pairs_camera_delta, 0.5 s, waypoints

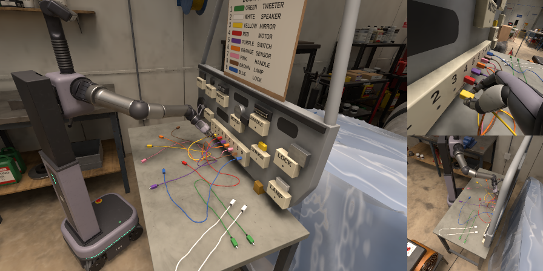R 51 -2 1187, 54 58 61, 41 44 -79, 2, tips 13 28 104, 13 49 105, 5 38 53, -8 37 47. Base. Camera 673, 3 -88 -48

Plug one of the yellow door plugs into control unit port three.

position x=+10 y=-2 z=+4 rotation rx=+0.4 ry=+1.5 rz=+0.3 grip=-2 thumb thumb_x=+1 thumb_y=+18 thumb_z=-6 index index_x=+3 index_y=-17 index_z=-7 middle middle_x=+0 middle_y=+0 middle_z=+0 ring ring_x=+0 ring_y=+0 ring_z=+0 | base forward=+0 left=+0 turn_left=+0.0
